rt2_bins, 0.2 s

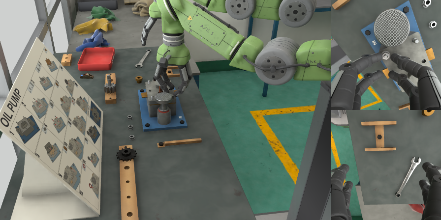R 445 -432 111, 0 0 -100, 100 1 0, 126, tips 18 -74 147, 18 74 146, -18 74 147, -18 -75 147. L 452 -78 89, 0 0 -100, 87 -49 0, 13, tips 18 15 147, 18 -14 146, -18 -13 146, -18 13 146. Base. Camera 584 834 606, -10 -84 -54, -99 12 -2

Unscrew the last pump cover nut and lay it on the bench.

0 128 128 128 128 128 128 0 128 128 128 128 128 128 128 128 128 128 128 128 124 132 128 129 128 52 234 128 125 128 128 130 128 128 129 128 128 126 128 128 128 128
